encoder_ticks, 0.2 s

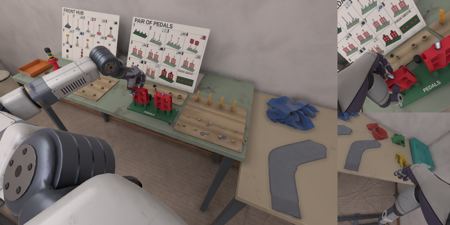R joints 62 101 -42 120 -89 71 -156, 425 -440 254, 0 0 -100, 100 0 0, 96, tips 15 -12 123, 21 106 124, 4 106 125, -13 107 122, -28 104 102. L joints 125 117 -120 115 64 -61 26, 393 564 85, 5 -4 -100, -93 -36 -4, 18, tips 17 -23 107, 17 -70 108, 6 -43 74, -10 -41 65, -22 -40 59. Torso joints 678. Base. Head 47 46. Camera 105 59 535, 47 51 -72, 74 -68 0
2757,3195,1574,3417,1031,2860,275,96,15,-12,123,21,106,124,4,106,125,-13,107,122,-28,104,102,3474,3380,680,3359,2771,1351,2347,18,17,-23,107,17,-70,108,6,-43,74,-10,-41,65,-22,-40,59,678,0,0,2048,2588,2569

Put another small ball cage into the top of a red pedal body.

2757,3195,1574,3417,1031,2860,275,96,15,-12,123,21,106,124,4,106,125,-13,107,122,-28,104,102,3476,3372,729,3361,2800,1307,2335,16,17,-26,106,17,-68,107,6,-43,75,-10,-40,65,-21,-39,59,678,0,0,2048,2587,2569
